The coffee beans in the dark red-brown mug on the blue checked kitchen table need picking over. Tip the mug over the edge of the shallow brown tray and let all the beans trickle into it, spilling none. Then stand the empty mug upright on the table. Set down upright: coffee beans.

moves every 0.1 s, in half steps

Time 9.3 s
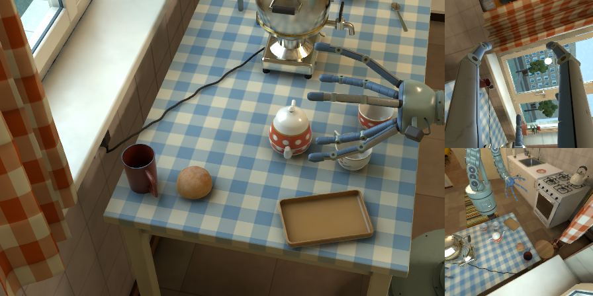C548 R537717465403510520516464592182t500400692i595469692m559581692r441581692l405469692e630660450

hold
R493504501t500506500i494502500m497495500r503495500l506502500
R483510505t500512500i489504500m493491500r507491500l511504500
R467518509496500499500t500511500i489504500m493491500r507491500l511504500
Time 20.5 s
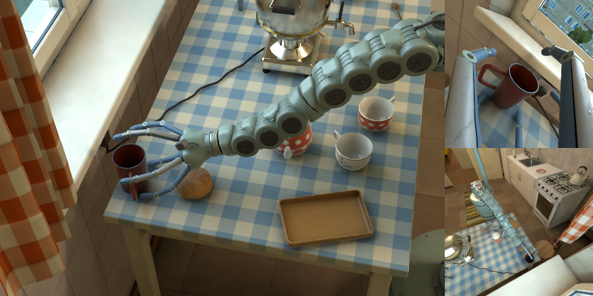C548 R438814520405532505515529595160t500414692i582473691m550569691r449570692l418473692e552754518

R491504503499472499500e513534579
R493502498497472500500e522546577
R494504506500478500500
R495498518501488501500
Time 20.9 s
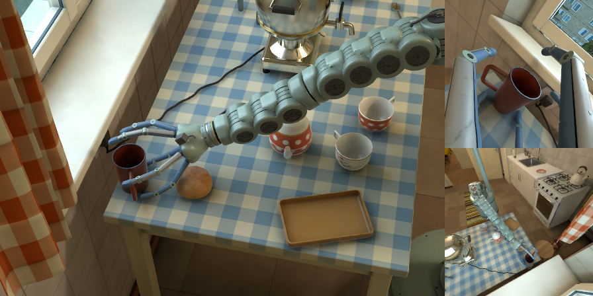C548 R436814519406532488498529596160t500414692i582473691m550569691r449570692l418473692e555762532

R500502514500492500500
hold
hold
hold
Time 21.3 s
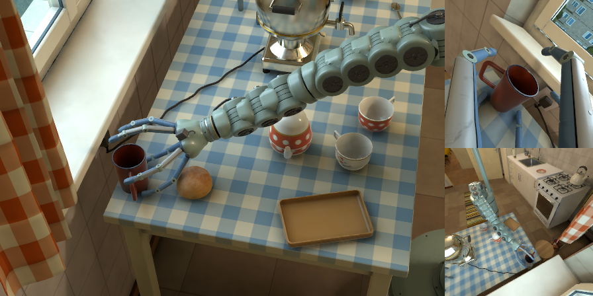C548 R436814521407532485495529596160t500414692i582473691m550569691r449570692l418473692e554761534

R500500500
hold
R500500500t500506500i492503500m494492500r504494500l507502500
Rt500520504i482506503m489485503r511485503l518506503
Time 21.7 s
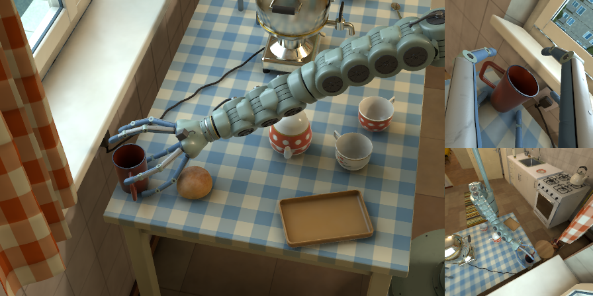C548 R436814521407532485495529596156t500415692i580474691m549568691r450569692l419474692e554761534

Rt500520504i482506503m489485503r511485503l518506503
Rt500520503i482506502m489485502r511485502l518506502
Rt500521501i488504500m489485500r507490500l511504500
Rt500521500i491503499m489485500r506492499l510503499
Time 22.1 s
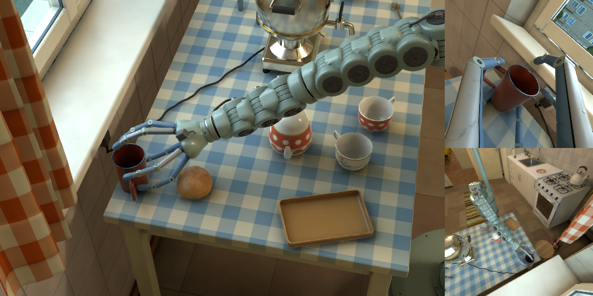C548 R436814521407532485495529596109t500443696i558481694m535548694r462553694l438480694e554761534

R500498500t500517499i493502498m489485499r507490499l512504499
Rt500518498i494502498m490486498r509488499l514505499
Rt500522497i495502498m490487498r510486500l511504500
Rt500523495m490486497
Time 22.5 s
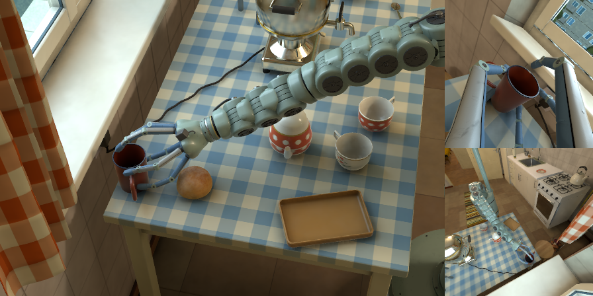C548 R436814521407532485495529596090t500456696i550484692m526535693r462553694l439480694e554761534

Rt500523495m490486497
Rt500523495
hold
R500500500e496494496
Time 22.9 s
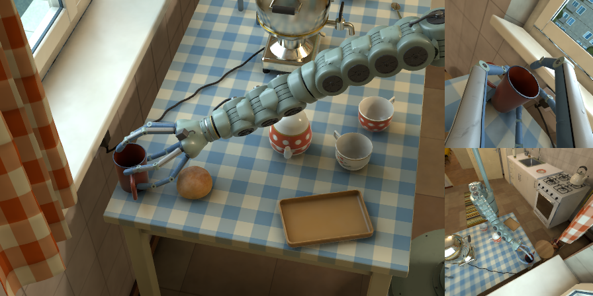C548 R436814521407532485495529596089t500458695i548484691m526535693r461554694l440480694e554761534

R501492496e494478491
R504480490e492466489
R510470479e489444474
R516460462499500499500
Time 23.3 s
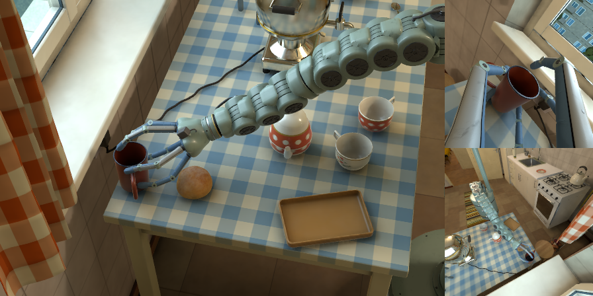C548 R437810517407532485495529595089t500458695i548484691m526535693r461554694l440480694e552753531

R532462441494504494500
R543460430492508491500
R555468419489512486500
R562472415485516481500
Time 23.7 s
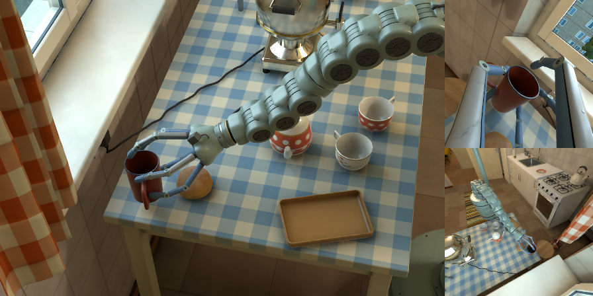C548 R448803503408538488503536593089t500458695i548484691m526535693r461554694l440480694e553735516

R568480418481520477500
R570484423479522476500
R573486432479522476500
R574488436479522476500
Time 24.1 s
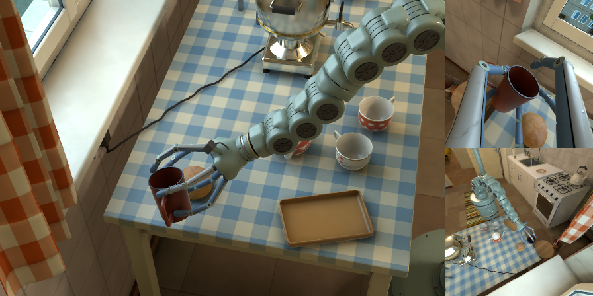C548 R463800488414551495524548585089t500458695i548484691m526535693r461554694l440480694e559718498

R579492440478522474500
R581492443478522474500
R588498450479522473500
R587494455479522476500
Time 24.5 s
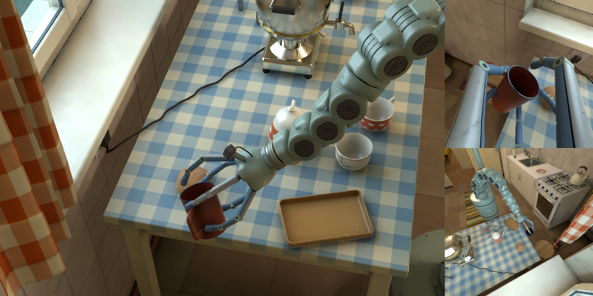C548 R481799477424565499545554571089t500458695i548484691m526535693r461554694l440480694e568706486

R591500462478522474500
R592502469478524474500
R589502474478524474500
R592506477478522474500
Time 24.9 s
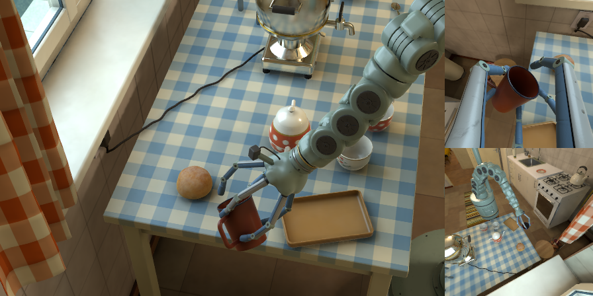C548 R501801471436577499565554553089t500458695i548484691m526535693r461554694l440480694e577696478

R591506487478522474500
R591510493478522474500
R583512497478522474500
R582514501478522474500
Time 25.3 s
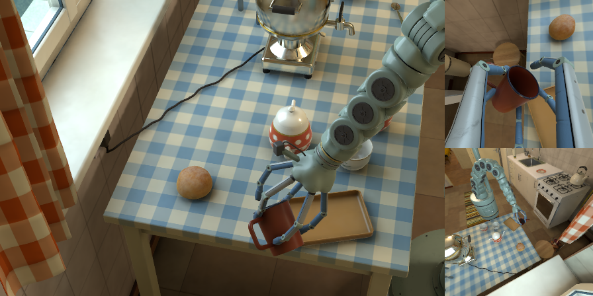C548 R520803469450587495581549533089t500458695i548484691m526535693r461554694l440480694e584690476

R575516505478522474500e511484517
R568518507478522474500e501488527
R555518511479520476500e498496524
R547518511481520477500e498500518
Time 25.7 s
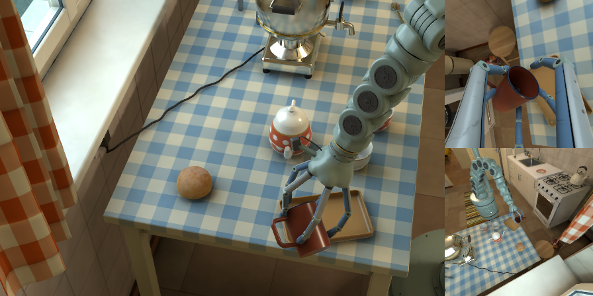C548 R535807469464592487592537513089t500458695i548484691m526535693r461554694l440481694e586687481

R531516509480516480500e491506517
R520514509485512484500e490508515
R511514506489510489500e487510515
R508512503494506491500e487508513
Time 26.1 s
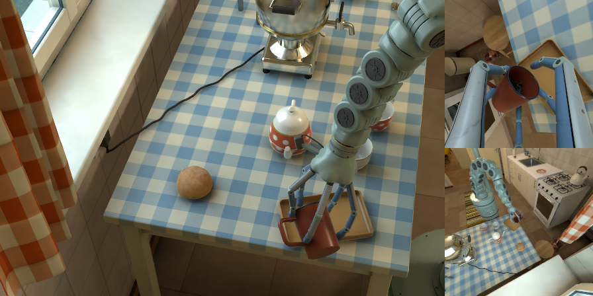C548 R539811471472594482596529501089t500458695i548484691m526535693r461554694l440481694e584689485

R504506501496504496500e491506508
R503502500e497504503
R501500499499500499500e499500501
R500500500
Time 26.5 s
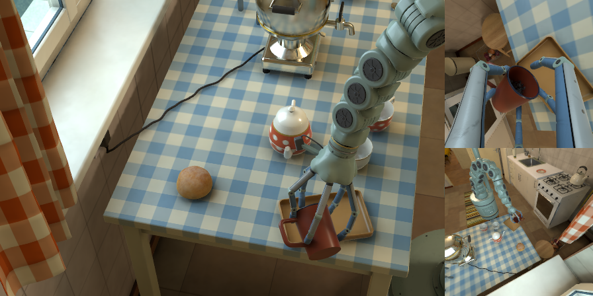C548 R540811470474594481596527500089t500458695i548484691m526535693r461554694l440481694e583689486

hold
hold
hold
R500498500
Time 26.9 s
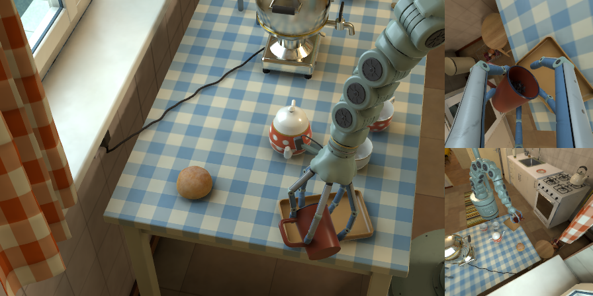C548 R540811471474594481596527500089t500458695i548484691m526535693r461554694l440481694e582689486

hold
hold
hold
hold
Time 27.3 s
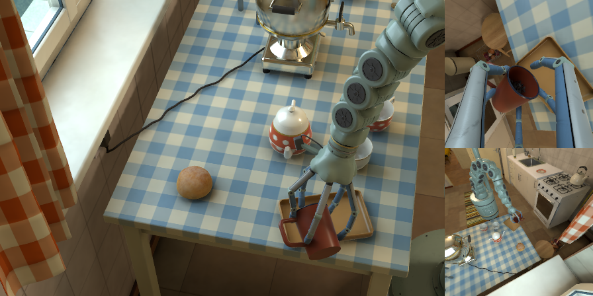C548 R540811471474594481596527500089t500458695i548484691m526535693r461554694l440481694e583689486

hold
hold
hold
R500502503494500500500
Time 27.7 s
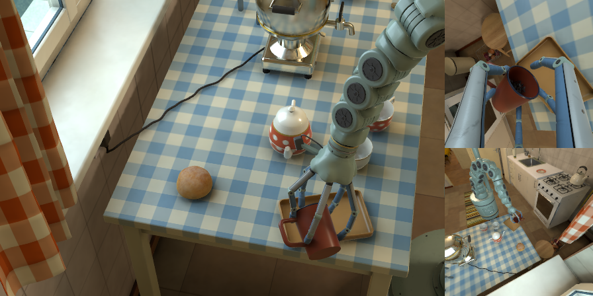C548 R540811471474594480596527500089t500458695i548484691m526535693r461554694l440481694e583689486

R498506507487500498500
R498512510480500494500
R497516511475500491500
R497518514470500493500
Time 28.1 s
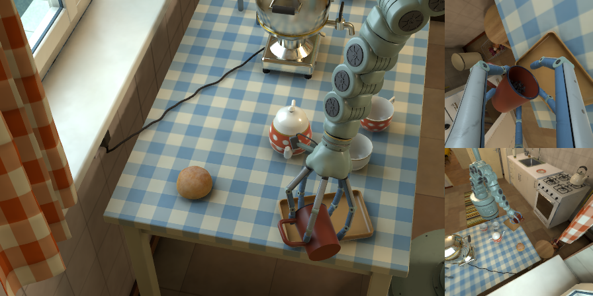C548 R539814472478591466597522496089t500458695i548484691m526535693r461554694l440481694e576692500

R495516518469500494500
R496512515469500494500
R497508511470500493500
R503504506475500494500
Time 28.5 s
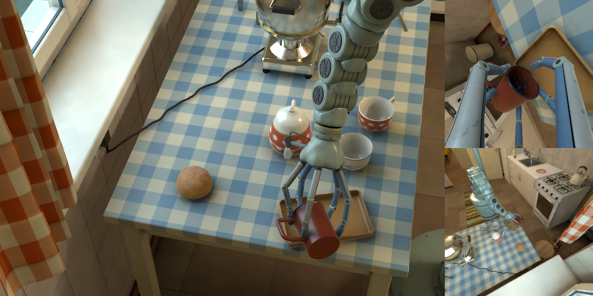C548 R539816473482583447598516492089t500458695i548484691m526535693r461554694l440481694e571700519

R510500502480500497500
R523498497483500497500
R528498500487500496500
R533500502492500497500
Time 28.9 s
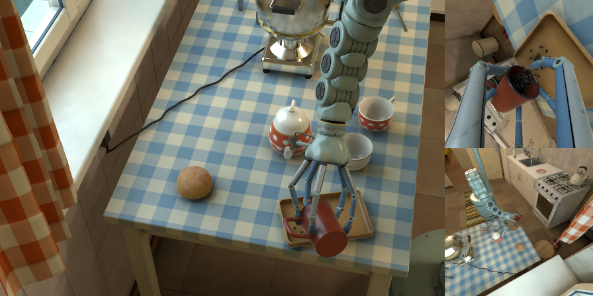C548 R544815473484577439599513490089t500458695i548484691m526535693r461554694l440481694e571704528

R532500505493500498500
R534500506
R537500506
R538500505497500497500
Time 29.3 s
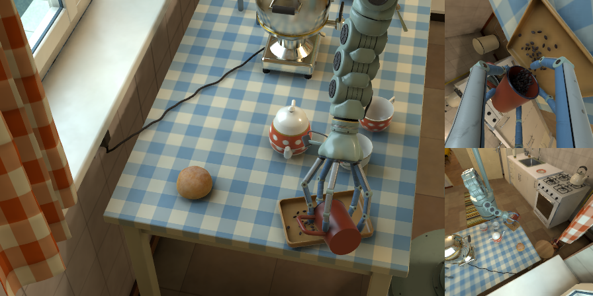C548 R552816474484576437599512489089t500458695i548484691m526535693r461554694l440481694e575706535

R535498505496500499500
R532500508496498499500
R535500508
R534500509497500497500
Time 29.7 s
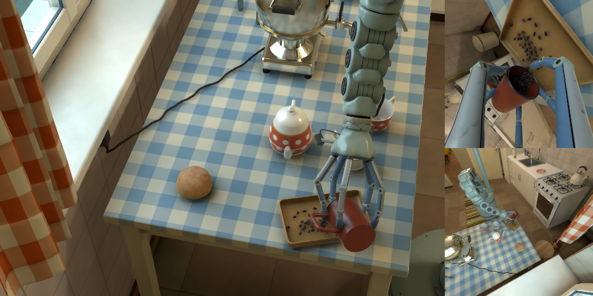C548 R559816475485574435599511489089t500458695i548484691m526535693r461554694l440481694e579707541

R532498510496500499500
R528498515
R522500517
R512500521497500497500
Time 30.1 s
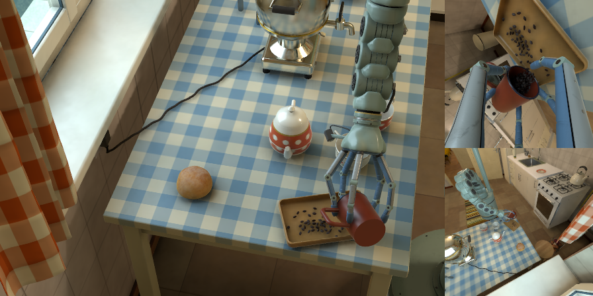C548 R564815478485573434599511489089t500458695i548484691m526535693r461554694l440481694e583709548

R500500523
R487500518496498499500
R477500514496498499500
R469500508
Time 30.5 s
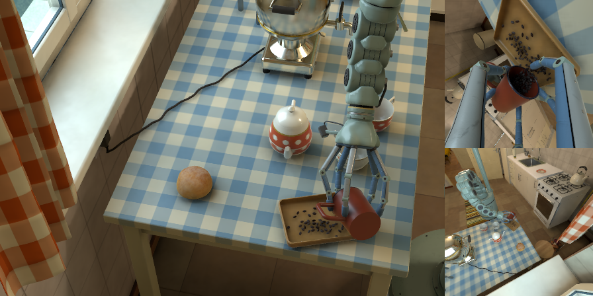C548 R561815482486572432599509490089t500458695i548484691m526535693r461554694l440481694e580708548

R466500505497502500500
R466500500
R463500499497500500500
R463500499497500500500
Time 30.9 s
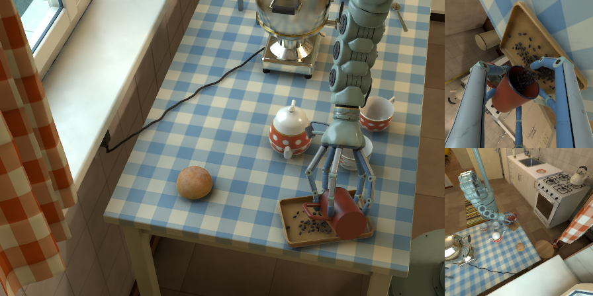C548 R554815482487571431599508490089t500458695i548484691m526535693r461554694l440481694e575709545

R465498498494502500500
R463496497
R462500498497500500500
R466500497497500500500
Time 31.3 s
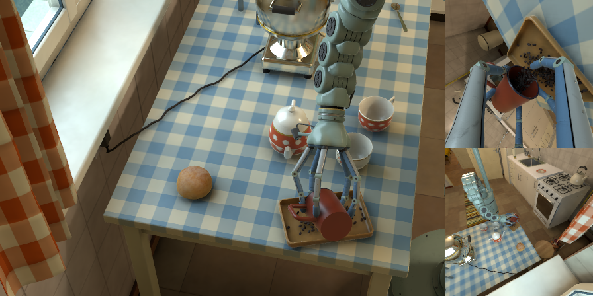C548 R546815481488569429599507489089t500458695i548484691m526535693r461554694l440481694e571710542

R466500497
R466498494496502501500
R470498490
R478498486497502500500
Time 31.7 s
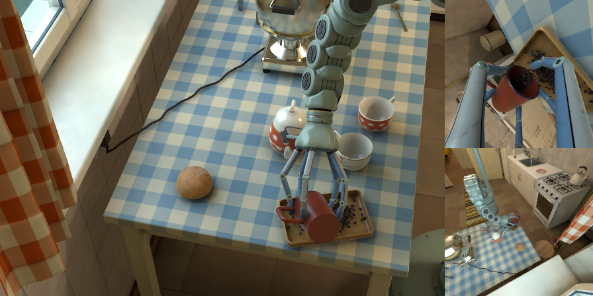C548 R539815479487567427599507489089t500458695i548484691m526535693r461554694l440481694e567712540

R488498481497500500500
R502500482496500499500
R514500483
R524498490496500501500
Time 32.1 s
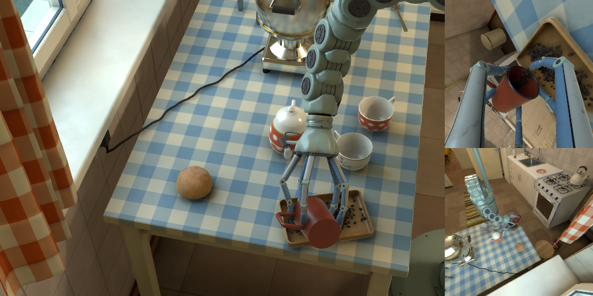C548 R540815475488566426599506488089t500458695i548484691m526535693r461554694l440481694e567713538

R530498496496500501500
R534500500
R535500502497500497500
R534498506494500497500
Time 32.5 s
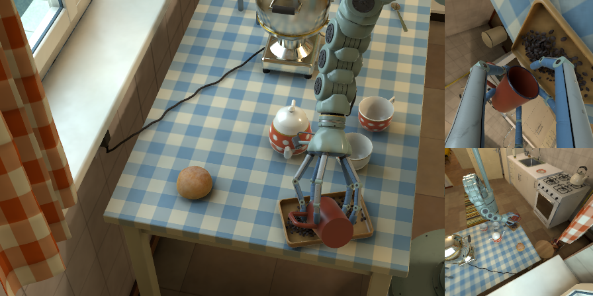C548 R548814475487564424599505488089t500458695i548484691m526535693r461554694l440481694e570714541

R534498509493500498500
R535500510490500498500
R535500510489498497500
R528500512487498496500
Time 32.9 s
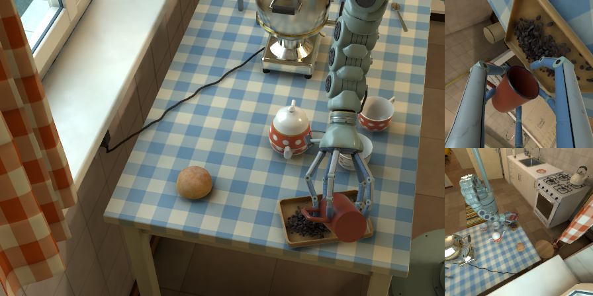C548 R555814477488559420599503488089t500458695i548484691m526535693r461554694l440481694e573717548

R524500510487498496500
R517500509489500497500
R513500504492500497500
hold
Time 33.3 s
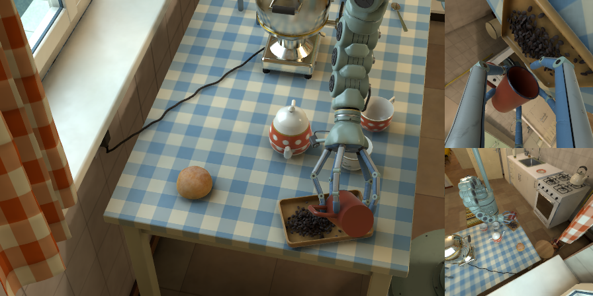C548 R558814478490553416599500488089t500458695i548484691m526535693r461554694l440481694e575721554

R501500501
hold
hold
R499494501504500501500
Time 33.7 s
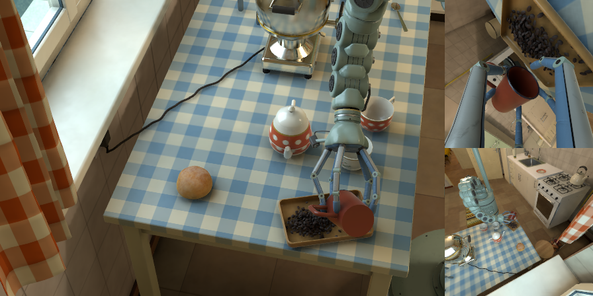C548 R558814478490553416599500488089t500458695i548484691m526535693r461554694l440481694e574721554

R497486500508500503500
R496482501514498506500
R493482501518496510500
R489478503525496512500
